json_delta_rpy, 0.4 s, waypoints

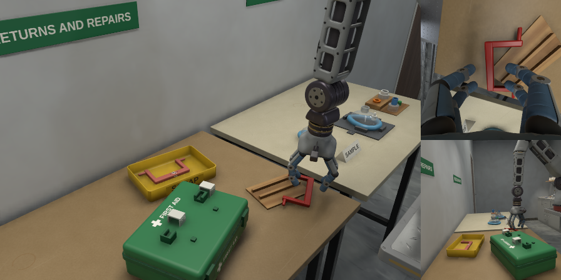R 607 -10 48, 3 0 -100, 90 43 3, 53, tips 18 -35 147, 18 34 147, -18 34 147, -18 -35 146. Camera 234 759 627, 61 -63 -49, -72 -70 0

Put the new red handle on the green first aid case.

{"arm": {"position": {"x": -2.5, "y": 1.9, "z": -25.7}, "grip": 0.16, "thumb": {"thumb_x": 0.0, "thumb_y": 17.6, "thumb_z": 0.0}, "index": {"index_x": 0.0, "index_y": -17.9, "index_z": 0.0}, "middle": {"middle_x": 0.0, "middle_y": -17.9, "middle_z": 0.0}, "ring": {"ring_x": 0.0, "ring_y": 18.0, "ring_z": 0.1}}}
